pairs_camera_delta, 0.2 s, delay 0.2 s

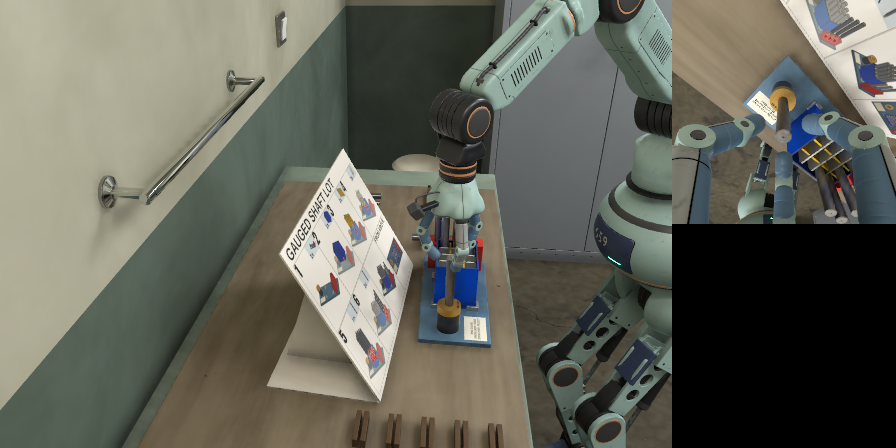R 200 54 1097, 3 88 48, -10 -47 88, 40, tips 0 -28 146, 24 14 146, -24 14 146. Base. Camera 750, -3 -88 -47

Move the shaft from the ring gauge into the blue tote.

position x=+0 y=+3 z=+1 rotation rx=-0.1 ry=-0.1 rz=+0.0 grip=-9 thumb thumb_x=+0 thumb_y=+5 thumb_z=+0 index index_x=-4 index_y=-2 index_z=+0 middle middle_x=+4 middle_y=-2 middle_z=+0 | base forward=+0 left=+0 turn_left=+0.0
